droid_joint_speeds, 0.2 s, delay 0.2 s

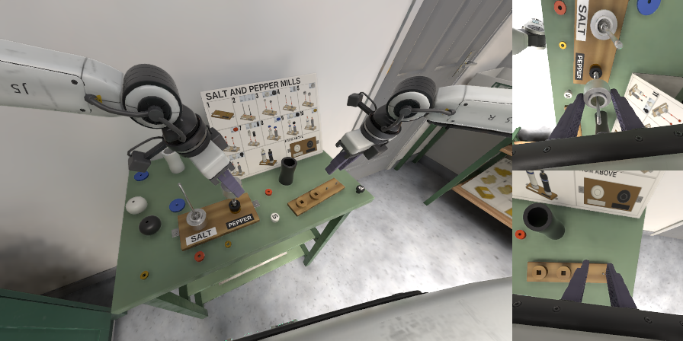R joints 119 73 -122 116 -93 68 31, 465 -339 87, 29 6 -96, 21 -98 1, 34. L joints 123 21 -117 109 -70 49 16, 429 -13 133, 15 -31 -94, 89 46 0, 52. Torso joints 359. Base. Camera 148 -17 469, 68 -14 -72, -21 -98 0

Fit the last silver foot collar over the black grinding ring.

[0.00, 0.00, 0.00, 0.00, 0.00, 0.00, 0.00, 0.74, -0.14, -0.07, -0.14, 0.01, -0.23, -0.17, 0.13, 0.66, 0.000, 0.000, 0.000, 0.00]
